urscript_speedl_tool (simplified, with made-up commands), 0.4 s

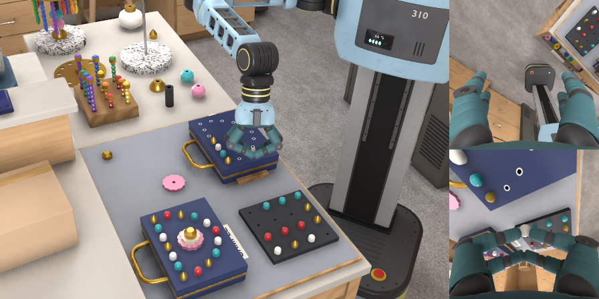R 88 813 950, 1 94 -35, 100 0 2, 8, tips 19 -11 108, 19 14 108, -19 6 107, -19 -6 107. L 492 576 801, 0 100 0, -91 0 42, 112, tips 19 66 131, 19 -66 131, -19 -66 131, -19 66 131. Base. Camera 920, 2 64 77, 100 -3 0

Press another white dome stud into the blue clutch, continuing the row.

right: speedl(in_tool([0.179, -0.120, -0.061, -0.19, 0.00, -0.54]), a=5)
right: rq_move(255)
right: set_thumb([0.000, 0.000, 0.000])
right: set_index([0.000, 0.000, 0.000])
right: set_middle([0.000, 0.000, 0.000])
right: set_ring([0.000, 0.000, 0.000])
left: speedl(in_tool([0.000, 0.000, 0.000, 0.00, 0.00, 0.00]), a=5)
left: rq_move(0)
left: set_thumb([0.000, 0.000, 0.000])
left: set_index([0.000, 0.000, 0.000])
left: set_middle([0.000, 0.000, 0.000])
left: set_ring([0.000, 0.000, 0.000])
set_base([0.000, 0.000, 0.000])
